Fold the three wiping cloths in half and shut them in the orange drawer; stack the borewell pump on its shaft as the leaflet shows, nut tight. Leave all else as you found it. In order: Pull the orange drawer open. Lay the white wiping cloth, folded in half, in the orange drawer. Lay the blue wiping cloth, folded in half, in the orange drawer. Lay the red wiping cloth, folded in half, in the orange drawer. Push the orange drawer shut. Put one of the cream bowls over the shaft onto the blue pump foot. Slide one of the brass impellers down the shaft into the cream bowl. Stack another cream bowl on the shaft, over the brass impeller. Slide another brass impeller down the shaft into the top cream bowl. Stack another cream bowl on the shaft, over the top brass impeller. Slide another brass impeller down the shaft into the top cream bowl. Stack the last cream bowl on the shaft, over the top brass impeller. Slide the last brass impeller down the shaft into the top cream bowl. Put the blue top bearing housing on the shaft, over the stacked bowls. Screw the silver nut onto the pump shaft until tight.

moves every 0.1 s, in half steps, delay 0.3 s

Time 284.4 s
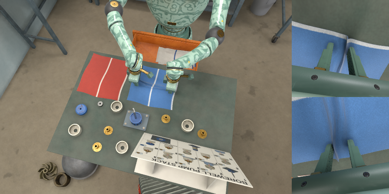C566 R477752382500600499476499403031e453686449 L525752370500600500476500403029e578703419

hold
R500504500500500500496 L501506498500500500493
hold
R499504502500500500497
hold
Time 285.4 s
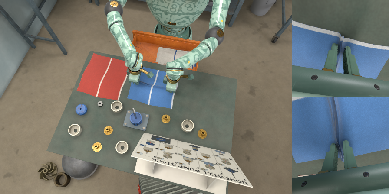C566 R477752382500600500476500403013e453686449 L525752370500600500476500403013e578703419

hold
R499504502500498500497
hold
hold
hold
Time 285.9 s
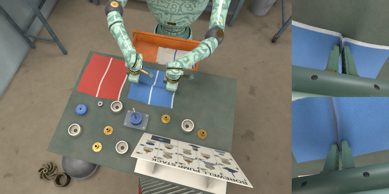C566 R477752381500600500476500403008e453686449 L525752370500600500476500403007e578703419

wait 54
R499502502 L502504501
R499500502 L502502501
R499498502 L502498501500500500495
R499494502 L502494501
R499486502 L500486500
R499478502 L501478503
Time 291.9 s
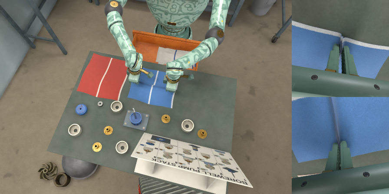C566 R477752382500600500476500403004e453686449 L525752370500600500476500403007e578703419

R501472503 L501472503
R501466504 L501466503
R501462504 L502462505
R501458504 L502458505
R501456504 L502456505
